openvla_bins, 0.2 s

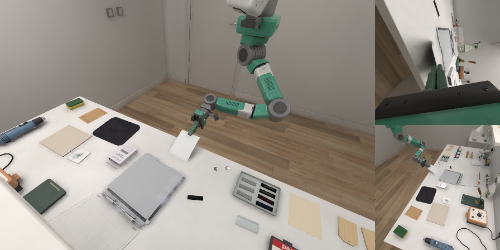R 16 46 900, -51 78 -36, -20 -51 -84, 2. Base. Camera 1422, 2 -77 -64

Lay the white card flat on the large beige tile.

124 115 108 128 128 128 1 128 128 128
